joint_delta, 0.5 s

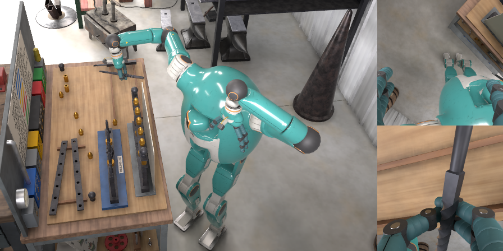R joints -55 53 66 112 -89 104 -62, 37 -591 935, -6 17 -98, -77 -63 -6, 0, tips 0 2 138, 12 1 142, -12 1 142. L joints 133 80 -66 112 -42 113 -15, 276 208 1276, 0 0 -100, 0 -100 0, 126, tips 0 75 145, 12 -74 147, -12 -74 147. Torso joints 473. Base. Camera 1212 689 2446, -55 -39 -73, -63 78 6

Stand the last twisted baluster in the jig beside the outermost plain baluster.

R496504513499509509502500t500492506i500503503m500501502 L500500500500500500500500 B500500500
